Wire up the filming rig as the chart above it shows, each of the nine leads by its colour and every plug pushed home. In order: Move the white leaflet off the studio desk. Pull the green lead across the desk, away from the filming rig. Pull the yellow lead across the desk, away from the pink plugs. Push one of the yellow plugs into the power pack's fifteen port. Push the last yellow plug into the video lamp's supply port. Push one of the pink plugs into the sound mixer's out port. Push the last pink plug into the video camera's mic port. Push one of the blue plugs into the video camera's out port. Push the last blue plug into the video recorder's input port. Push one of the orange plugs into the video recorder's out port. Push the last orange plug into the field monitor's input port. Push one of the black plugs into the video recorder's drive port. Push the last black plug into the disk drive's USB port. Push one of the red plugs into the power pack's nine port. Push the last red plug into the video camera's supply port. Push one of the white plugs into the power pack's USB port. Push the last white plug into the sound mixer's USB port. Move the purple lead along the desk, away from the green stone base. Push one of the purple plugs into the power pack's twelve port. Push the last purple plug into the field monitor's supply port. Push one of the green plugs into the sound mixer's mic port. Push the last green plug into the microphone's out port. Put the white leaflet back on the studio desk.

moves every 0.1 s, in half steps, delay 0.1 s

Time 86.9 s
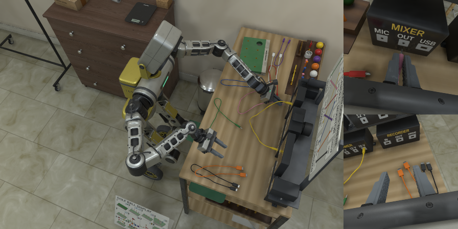C558 R541822397575557467460500408045e442787372 L635857486576557468461501408009e550812560

L521500487
L518500491
L515500494
L517498493
L520500492
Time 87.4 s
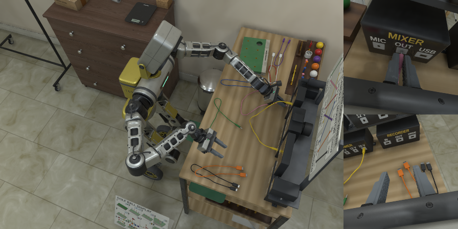C558 R541822398575557467460500408045e442787372 L640857484575558468461500408009e551811554

L519498493
L517498493
hold
hold
L504498499
L498498501
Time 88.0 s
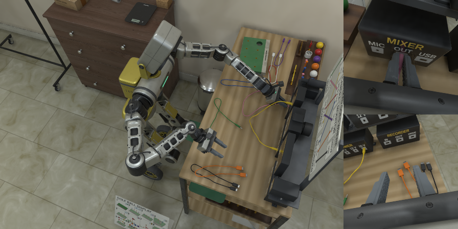C558 R541822398575557467460500408045e442787372 L642857483575558468461501408009e551811551

L498498501
L498498501
hold
hold
L498498501500502500510
hold
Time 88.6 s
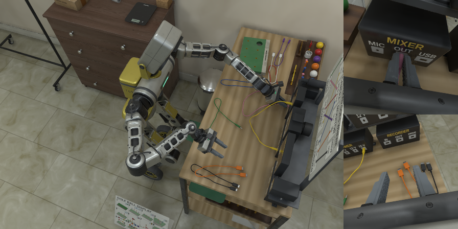C558 R541822397575557467460500408045e442787372 L642857483575557468461500408009e551811552

L501500502
hold
hold
hold
L489492504
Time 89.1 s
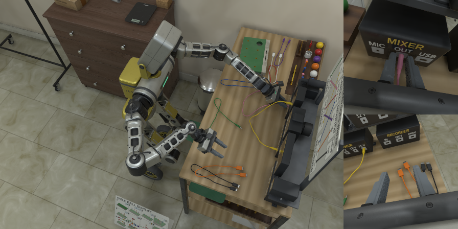C558 R541822397575557467460500408045e442787372 L642857483575557468460500408019e551811552

L472478511
L460470524500492500540
L450472541500482500540
L440478560500468500540e489490560
L428484585500450500518e488490556
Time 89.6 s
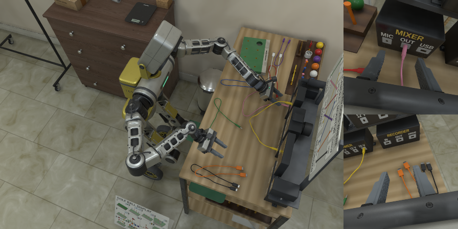C558 R541822397575557467460500408045e442787372 L632851490578557475469501405067e550809562

L422486596500442500500
L419486599500440500500
L429490586500446500500
L446494564500460500500
L467496541501474502500
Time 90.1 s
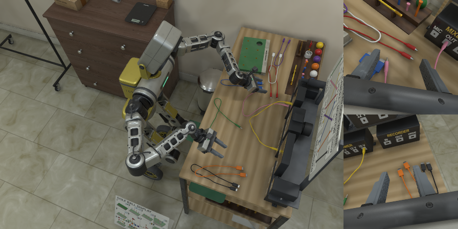C558 R541822397575557467460500408045e442787372 L611847514581557514518500402075e547808575

L486500519501488502500
hold
hold
L500500500
L500514500500500500460
